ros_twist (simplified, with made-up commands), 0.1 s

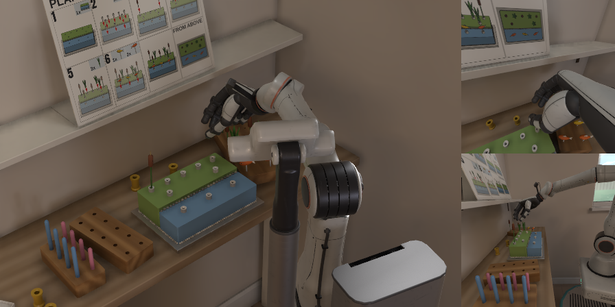R 616 -6 182, 30 52 -80, 91 -40 8, 28, tips 22 41 177, 34 91 178, 9 91 178, -14 57 94, -30 55 84. Base. Camera -924 670 1292, 74 -35 -58, -43 -90 0

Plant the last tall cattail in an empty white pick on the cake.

twist: {linear: {x: 0.116, y: -0.184, z: -0.035}, angular: {x: 0.11, y: 0.04, z: -0.48}}
gripper: {position: 0.028}
thumb: {thumb_x: 0.000, thumb_y: 0.000, thumb_z: 0.000}
index: {index_x: 0.000, index_y: 0.000, index_z: 0.000}
middle: {middle_x: 0.000, middle_y: 0.000, middle_z: 0.000}
ring: {ring_x: 0.000, ring_y: 0.000, ring_z: 0.000}
little: {little_x: 0.000, little_y: 0.000, little_z: 0.000}
cmd_vel: {linear: {x: 0.000, y: 0.000}, angular: {z: 0.00}}
